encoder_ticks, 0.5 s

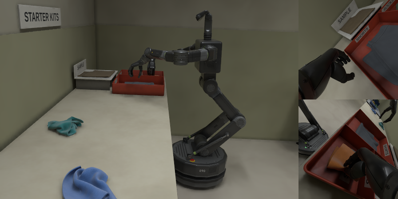R joints 50 63 -48 82 106 -83 -80, 438 -373 53, 0 -5 -100, 1 100 -5, 0, tips 12 36 124, 23 51 126, 1 51 126, -13 48 122, -28 49 109. L joints 91 47 -90 99 62 -55 42, 576 170 161, 8 -3 -100, -94 32 -8, 40, tips 15 -19 124, 21 -74 125, 4 -74 125, -13 -75 122, -27 -77 109. Torso joints 283. Base. Camera 454 2243 602, 0 -96 -29, -100 -1 4
2616,2768,1503,2976,3251,1104,1137,0,12,36,124,23,51,126,1,51,126,-13,48,122,-28,49,109,3080,2582,1027,3170,2755,1422,2522,40,15,-19,124,21,-74,125,4,-74,125,-13,-75,122,-27,-77,109,283,0,0,2048

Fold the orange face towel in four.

2665,2780,1506,3008,3293,1074,1185,0,19,69,108,19,29,115,5,40,120,-13,48,122,-28,49,109,3079,2582,1026,3169,2754,1424,2522,40,15,-19,124,21,-74,125,4,-75,126,-13,-74,121,-28,-77,109,284,0,0,2048
